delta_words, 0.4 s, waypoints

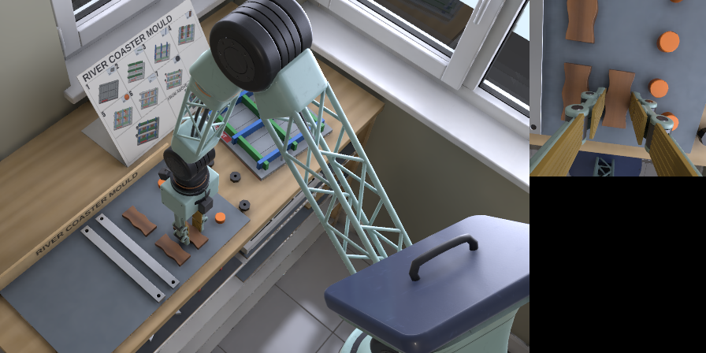R -63 1454 795, 0 100 0, 65 0 76, 39. Camera 2289, 8 83 56, 100 -9 0

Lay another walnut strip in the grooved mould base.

R right 3 up 25 away 5 ccw 2 close 10
